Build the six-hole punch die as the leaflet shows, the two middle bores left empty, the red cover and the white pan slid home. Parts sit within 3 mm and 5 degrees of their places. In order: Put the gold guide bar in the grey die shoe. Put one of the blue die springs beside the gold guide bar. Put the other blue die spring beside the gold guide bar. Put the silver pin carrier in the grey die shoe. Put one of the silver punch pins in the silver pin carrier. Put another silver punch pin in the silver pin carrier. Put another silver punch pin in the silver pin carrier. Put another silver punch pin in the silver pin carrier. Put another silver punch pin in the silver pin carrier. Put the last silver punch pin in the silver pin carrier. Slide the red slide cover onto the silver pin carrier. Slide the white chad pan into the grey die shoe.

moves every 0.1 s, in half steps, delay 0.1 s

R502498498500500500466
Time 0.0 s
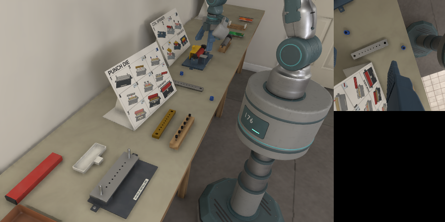C536 R562635573500600500547500412090e604503522

R494494485500498502500
R478490463500494504500
R461484439497488506500
R450478419495482507500
R441476406493478509500
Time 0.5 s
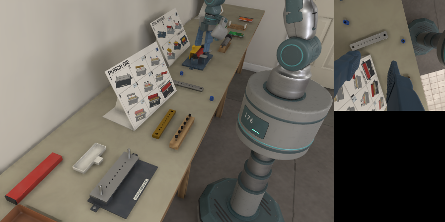C536 R555633563497600498552500415056e603502518

R436476399493474511500
R436476397490468513500
R436474395486466512500
R436474395486468512500
R436474397486468512500
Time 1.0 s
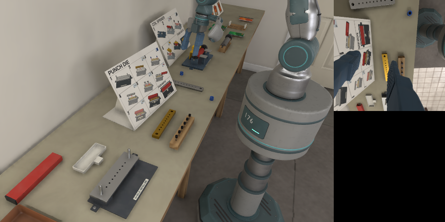C536 R538627536490599489573500432056e603499507

R438474398485468510500
R438476398485468508500
R441478406487474508500
R448478415487478508500
R461480429489484505500
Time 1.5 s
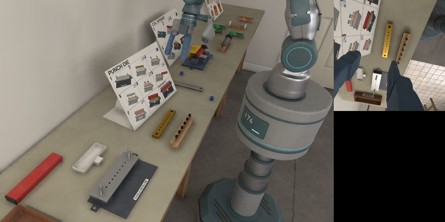C536 R521621510487596475589500454056e598499501

R467484443494488503500
R475488457496492503500
R484492468496496503500
R492494483
R499494494
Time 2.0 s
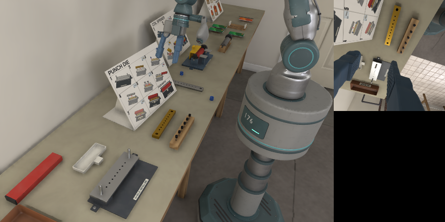C536 R513618497488595470592500462056e594500498

R502496498
hold
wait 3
R506496499
hold
R504496499500498500500
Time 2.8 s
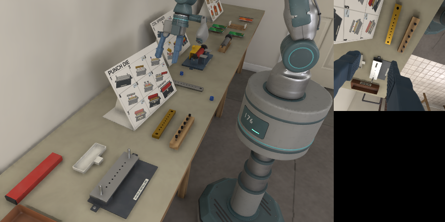C536 R513618497487594469592500462056e594500497

hold
R502496500500500500500
R504498500
R504502499
R504510499e498514500
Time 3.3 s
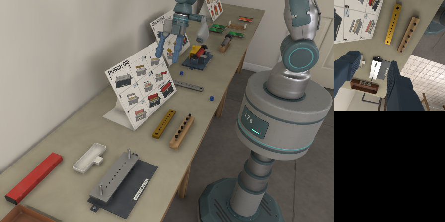C536 R513618497488594469593500462056e594500497

R502520498e498526500
R502530500e498536500
R502536500e498540500
R504544499e496544501
R504550499e492546501
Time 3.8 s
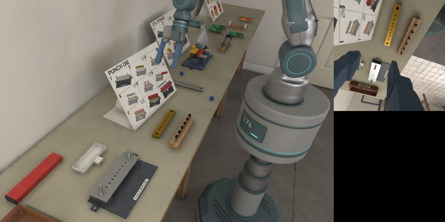C536 R513625497488594469593500462056e594507498

R502546498e494544501
R502542498e496542501
R504534499e500540500
R504536500e500542500
R502538500e498544500
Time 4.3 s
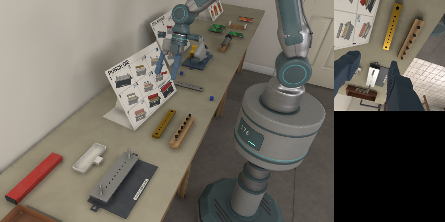C536 R513638497488594469593500462056e593519498

R502542498e496544501
R502538498e498542500
R504538499e498542500
R504538500e498542500
R502540500e496542501
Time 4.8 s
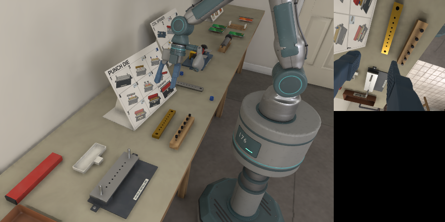C536 R513649497488594469593500462056e593530498

R502538500e498542500
R502538498e498542500
R504536499e500542500
R502538498e498542500
R502540500e498542500
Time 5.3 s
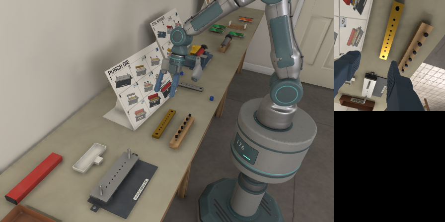C536 R513660497488594469593500462056e593542498

R502538500e498542500
R504536499e500542500
R502538498e498542500
R502538498e498542500
R502538500e498542500
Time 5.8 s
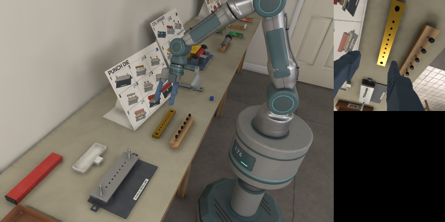C536 R513671497488594469593500462056e593553498

R504538500e498542500
R502538500e498542500
R502534498e500542500
R502526498e504538499
R502514498e504526499
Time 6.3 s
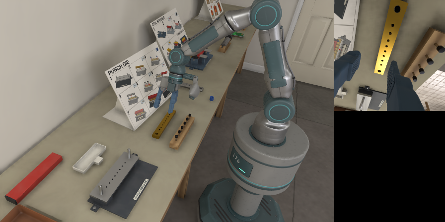C536 R513682497488594469593500462056e594564498

R502504500
R502500500
hold
hold
hold
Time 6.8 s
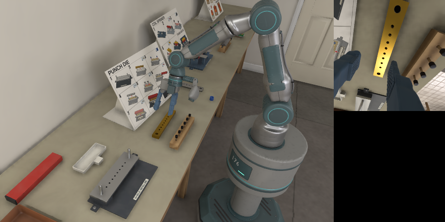C536 R513684497487594469593500462056e594567497

R505524495
R507552493
R505562493
R505554495
R502540498
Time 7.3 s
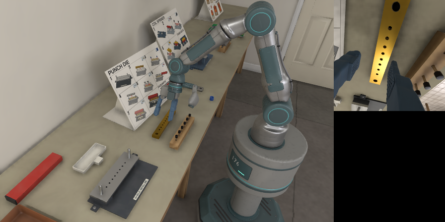C536 R514694496488594469593500462056e589570498

R500526500
R500512500
hold
hold
R502500500500500500460
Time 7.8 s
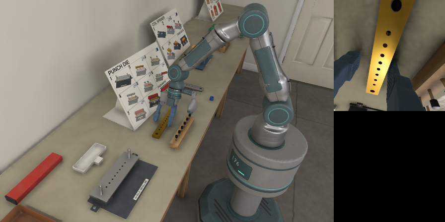C536 R513700496487594469593500462056e585572499

R502500500500500500460
R502500500500500500460
R502500500500500500460
R502500500500500500464
hold
hold
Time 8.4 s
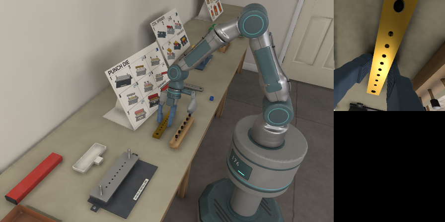C536 R513700496488594469593500462034e585572499

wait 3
R501480494
R498458486
R489438462500500502500
R479428439
R470430418
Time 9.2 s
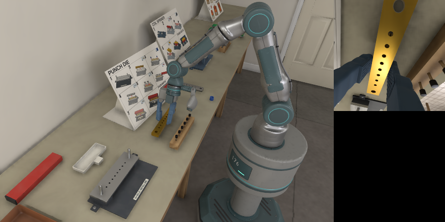C536 R511692490488594469593499462034e588570497

R466436403500500502500
R463446395
R461450392498502502500
R463456393
R461462390
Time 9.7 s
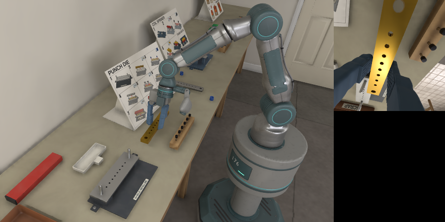C536 R501678463489595470592499461034e590569487

R461472388
R460480386500502504500
R460486386
R461490390
R466496401
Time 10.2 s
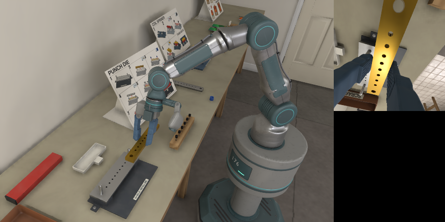C536 R490674433488595470592500460034e583573476

R470500414498500502500
R476500431
R481500445
R487498462
R491498475
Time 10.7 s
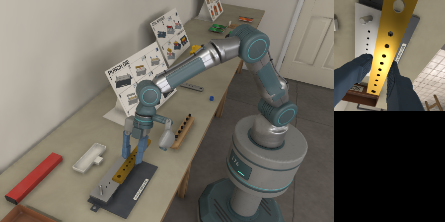C536 R483676413488595470592499460034e574580465

R495496489
hold
hold
R502492502500502502500
hold
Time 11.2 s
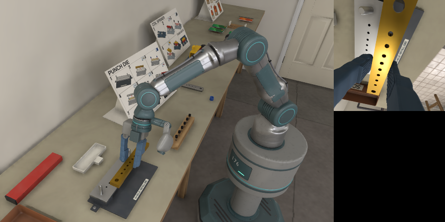C536 R482676411487594469592499460034e573582464

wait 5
R502492502
hold
hold
hold
R476494501
R451496502
R441502503
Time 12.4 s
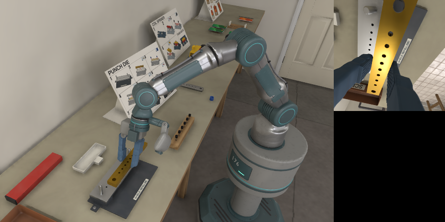C536 R478676411487594470591500459034e571583463

R447502504
R465504504
R484506502
R496502500
hold
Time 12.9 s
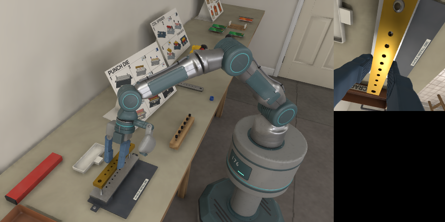C536 R468679411487594469591499460034e562591462

hold
hold
R502496502
R502500500
R502502500
R502502500
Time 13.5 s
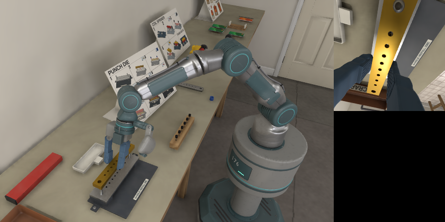C536 R468680411487594469591499459034e562592462

R504504502
R502504502
R502504500
R504504500
R504504500
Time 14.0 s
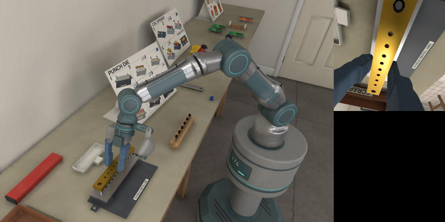C536 R468683411487594469591500460034e561593462

R504504500
R502504500
R502504500
R504502502
R504502502
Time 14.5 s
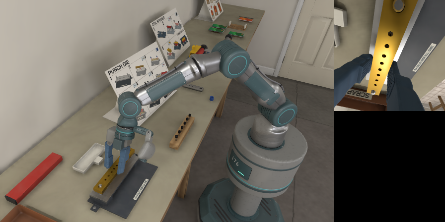C536 R468686411487594469591500459034e560594461

R502502500
R502504500
R502504500
R504502500
R504502500
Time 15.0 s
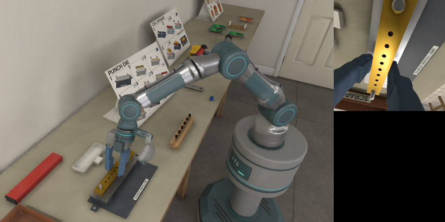C536 R468689411487594469591499460034e560594461

R504504500502498500500
R502504500
R502504500
R504500502
hold
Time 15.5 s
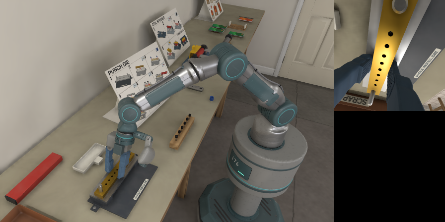C536 R468692411487595470592500460034e559596461

hold
R502502500500500500518
hold
hold
hold
hold
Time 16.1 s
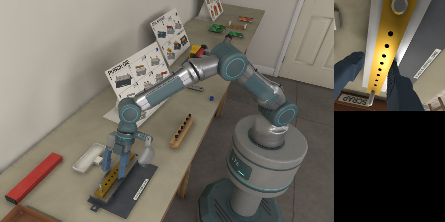C536 R468692411487595470592500460052e559596461

hold
R504500499
R506494499
R508472499500502500500
R507446505500506500500
R519426527500516500500
R532422550500528500481
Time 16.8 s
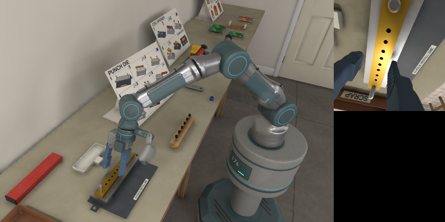C536 R469686411487595470591500458052e561593461

R551438575500536500500
R563466594500542500500
R570490603500546500500
R572502606500550498500
R572506606502554498500
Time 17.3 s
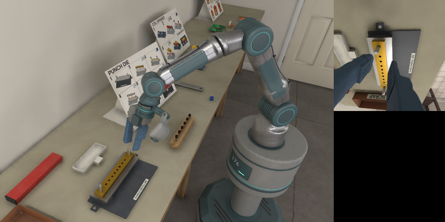C536 R482674432477594476571499430033e580575472

R571508608502558498500
R572508606502560498500
R572508606502562498500
R571506608502564498500
R573506608502566498500
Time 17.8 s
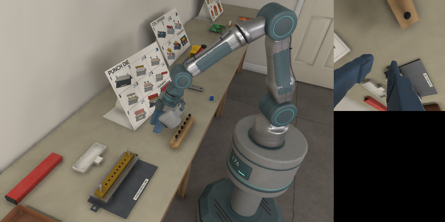C536 R502677461469594491524499403033e600565481

R573508608502566498500
R573508608502568498500
R573508608502568498500
R573508608502568498500
R573508608502566498500
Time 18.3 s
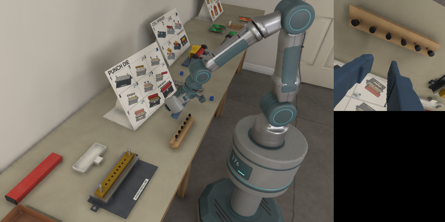C536 R521680490470595510462498407033e615561487

R575506608502564498500
R575506608502564498500
R575508608502562498500
R575508608502558498500
R577508608502556496500
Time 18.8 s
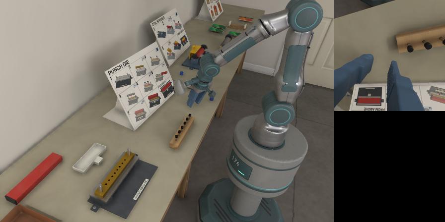C536 R541683518482595524417498445033e623560489

R575506606504552497500
R574506602504548499500
R569506595502540498500
R562506584502532498500
R550504569504524499500
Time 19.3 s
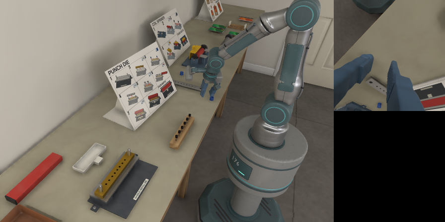C536 R561685546495595529401499487033e624560492

R539502555504518499500
R529500542502512498500
R521500529502508498500
R510498513
hold
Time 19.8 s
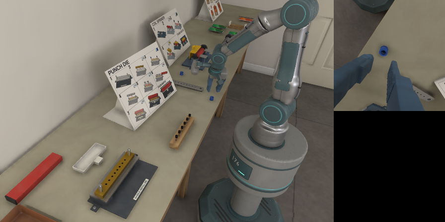C536 R570687559500595530400499503033e622560495

hold
hold
R503524504
R505550507
R505558505
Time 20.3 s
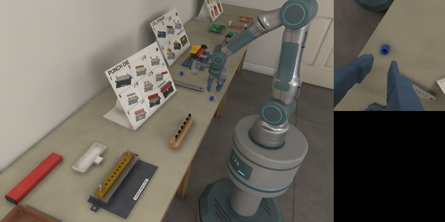C536 R571688560501595531400500503033e621561497

R504550500500500500500
R506536499
R508524497
R506510497
R504506499500500500467
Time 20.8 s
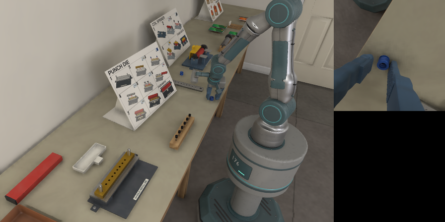C536 R571700561501595531400500503033e613563504

hold
hold
hold
hold
hold
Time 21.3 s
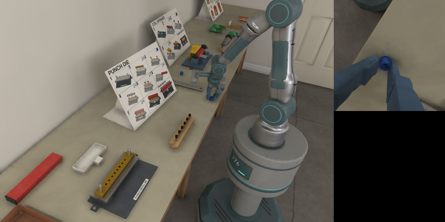C536 R571700561501595531400500503021e613563504

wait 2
R501476494500498500500
R492448487500492500500
R471432456500486500500
R449440425500480500500
R433460403500474500500
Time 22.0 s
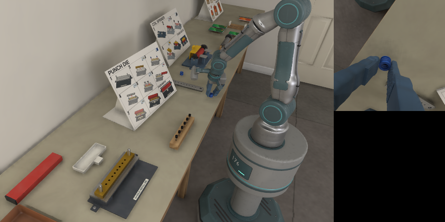C536 R569692556499595531400500498021e619561497

R428478394498470500500
R425488390496466500500
R425490388496464501500
R425490388496462501500
R425490388496460501500
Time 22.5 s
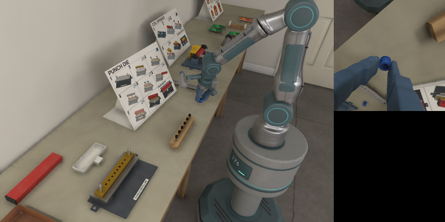C536 R549685529491595531405501470021e621560490

R425490388496458501500
R425490388496456501500
R427490388496454501500
R427490386498454502500
R426490386498454502500
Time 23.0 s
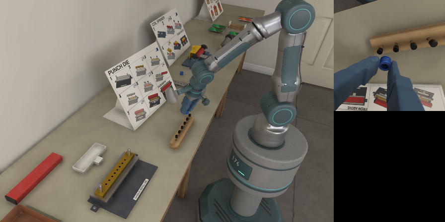C536 R529683499480595524424501436021e614561487

R425490388496454501500
R425490388496452500500
R427490388498452500500
R427490386498452502500
R425490388498454502500
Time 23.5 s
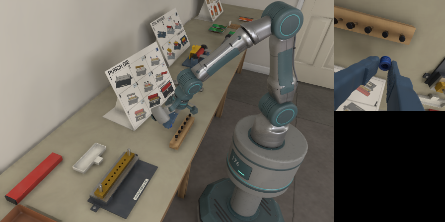C536 R509681469473595514458501409021e601565479

R425488388498454502500
R427490388498456502500
R427490388496456501500
R427490388498458502500
R427488390498460502500
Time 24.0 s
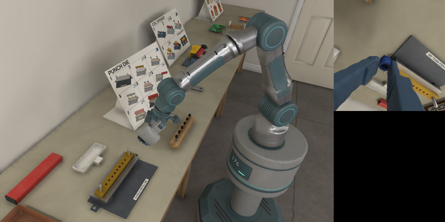C536 R489678439470595501498500400021e586572469

R427488388498462502500
R427490390498464502500
R429492392498468502500
R436492401498472502500
R443492410498478502500
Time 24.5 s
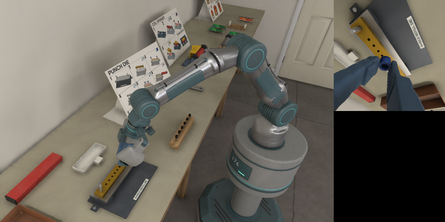C536 R469676409471595490532500405021e569588456

R453496428498482502500
R463502443498488502500
R474508465498492502500
R486512480
R495506491500496502500
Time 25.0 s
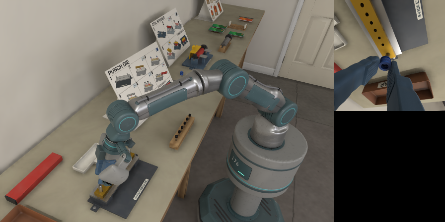C536 R457676391473595486545499411021e557606446

R500500498500498500500
hold
hold
hold
R500500500498500500500
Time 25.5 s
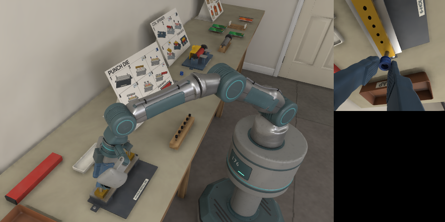C536 R456677390473595485547499412021e556608445

R498504500
R496506500498500500500
R494506497498500500500
R494506497498500500500
R498506500498500500500
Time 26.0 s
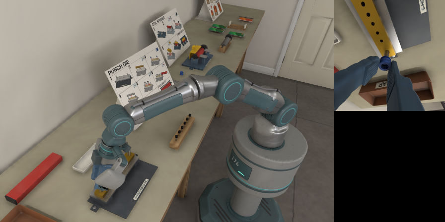C536 R454679389474595483547498412021e555610445

R500506502
R502506502
R502508500
R502508500
R504510502
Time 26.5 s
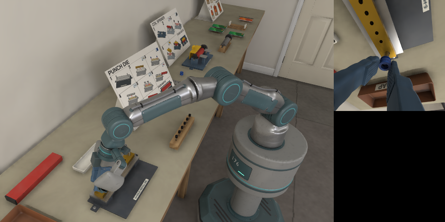C536 R454682389474595483547497412021e554611445

R504508502
R502508502
R502508500
R502508500
R504508500
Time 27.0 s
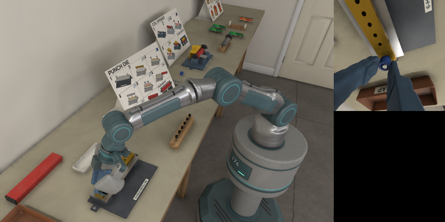C536 R454685389474595483547497412021e554611445

R504508502
R502508502
R502508502
R502508500
R502504500
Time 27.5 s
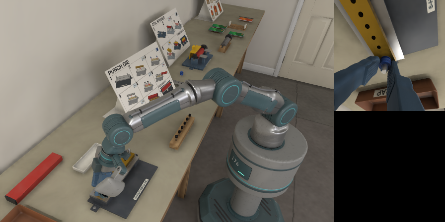C536 R454688389474595483547497412021e553612445

hold
hold
R502498500
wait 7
R502498502500500500510
R502498502500500500509
hold
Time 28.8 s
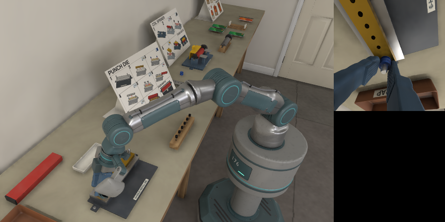C536 R454688389474595483547497412021e553612445

hold
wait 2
R504498499
R504496497
R504484497
R504470500
